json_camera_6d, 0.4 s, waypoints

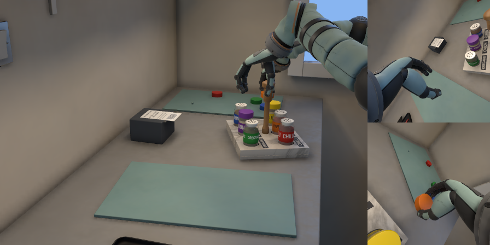R 290 -104 1486, 1 94 34, -24 -33 91, 39, tips 12 14 104, 20 65 105, 6 66 106. L 176 -79 1051, -1 94 35, 85 19 -50, 47, tips 13 -10 104, 20 -69 105, 6 -69 106. Base. Camera 530, -1 -94 -35
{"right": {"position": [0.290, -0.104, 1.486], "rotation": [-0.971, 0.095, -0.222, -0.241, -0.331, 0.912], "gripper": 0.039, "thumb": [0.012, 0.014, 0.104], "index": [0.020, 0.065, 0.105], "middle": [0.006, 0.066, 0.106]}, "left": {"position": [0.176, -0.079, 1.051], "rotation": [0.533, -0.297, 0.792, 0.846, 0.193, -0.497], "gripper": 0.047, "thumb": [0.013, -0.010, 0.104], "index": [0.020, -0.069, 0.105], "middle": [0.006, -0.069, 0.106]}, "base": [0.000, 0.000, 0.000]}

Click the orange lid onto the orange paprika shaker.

{"right": {"position": [0.289, -0.126, 1.403], "rotation": [-0.948, 0.120, -0.294, -0.317, -0.324, 0.891], "gripper": 0.025, "thumb": [0.013, 0.030, 0.101], "index": [0.019, 0.056, 0.104], "middle": [0.005, 0.057, 0.103]}, "left": {"position": [0.176, -0.079, 1.051], "rotation": [0.541, -0.299, 0.786, 0.841, 0.195, -0.504], "gripper": 0.046, "thumb": [0.013, -0.010, 0.104], "index": [0.020, -0.068, 0.105], "middle": [0.006, -0.070, 0.106]}, "base": [0.000, 0.000, 0.000]}
